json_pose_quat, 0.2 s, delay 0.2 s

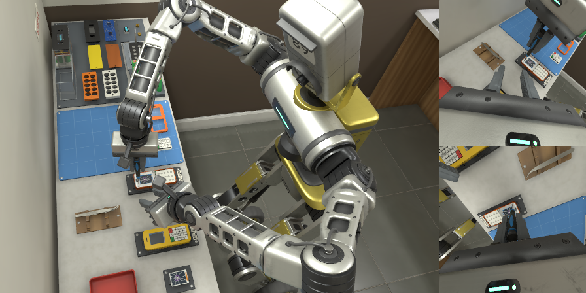R 467 -75 114, -1 0 -100, 96 -28 -1, 16. L 461 42 139, 37 -67 -64, -88 -48 0, 34. Base. Camera 572 534 1006, -30 -54 -78, -93 34 12
{"right": {"position": [0.467, -0.075, 0.114], "rotation": [0.003, -0.799, -0.601, 0.001], "gripper": 0.016}, "left": {"position": [0.461, 0.042, 0.139], "rotation": [0.215, 0.781, -0.461, 0.363], "gripper": 0.034}, "base": [0.000, 0.000, 0.000]}

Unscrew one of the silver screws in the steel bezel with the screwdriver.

{"right": {"position": [0.467, -0.075, 0.107], "rotation": [-0.001, -0.761, -0.649, 0.001], "gripper": 0.000}}
